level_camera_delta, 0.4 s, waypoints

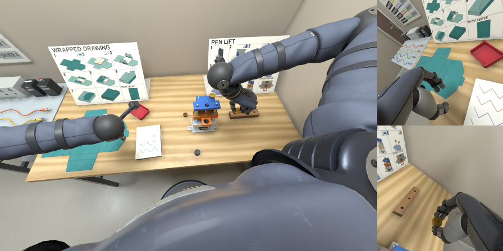R 204 445 325, 7 100 1, 100 -7 6, 17, tips 15 29 124, 23 61 126, 6 61 125, -10 42 56, -22 42 51. L -290 511 239, 0 100 0, 85 0 -53, 30, tips 15 -24 124, 24 -70 125, 6 -69 125, -10 -40 67, -21 -39 60. Base. Head -21 61. Camera 642, 0 87 49, 100 0 0

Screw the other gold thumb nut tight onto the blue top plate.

R423462531499449500485t502521493i498489497m499490496r500500500l500500500 L500499500500500500501t501501500i500500500m499500500r500500500l500500500 B500500500 E500500
